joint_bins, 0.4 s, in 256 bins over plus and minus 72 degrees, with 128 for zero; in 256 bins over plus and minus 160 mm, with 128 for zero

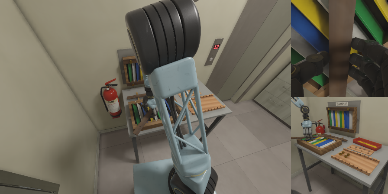R joints -41 23 -37 128 24 35 115, 546 78 99, 1 0 -100, -63 -78 -1, 33, tips 0 -29 176, 30 27 178, 0 27 178, -30 28 178. Torso joints 487. Base. Camera 21 192 795, 71 -10 -70, -15 -99 0

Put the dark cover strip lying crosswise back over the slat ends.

123 128 115 134 135 128 160 31 128 128 128 128 128 128 128 128 128 128 128 128 128 128 128 128
